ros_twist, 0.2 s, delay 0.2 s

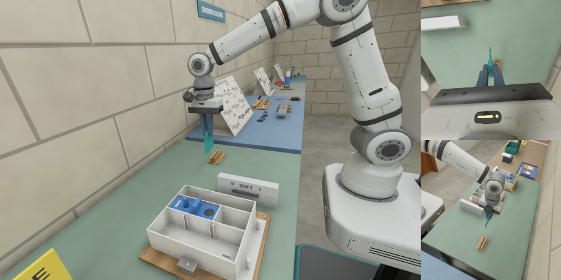R 568 108 167, 0 -1 -100, 100 1 0, 11. Camera 276 670 424, 41 -81 -42, -90 -42 -8

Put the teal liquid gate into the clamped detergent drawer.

twist: {linear: {x: -0.042, y: 0.217, z: 0.028}, angular: {x: 0.00, y: 0.00, z: 0.00}}
gripper: {position: 0.007}
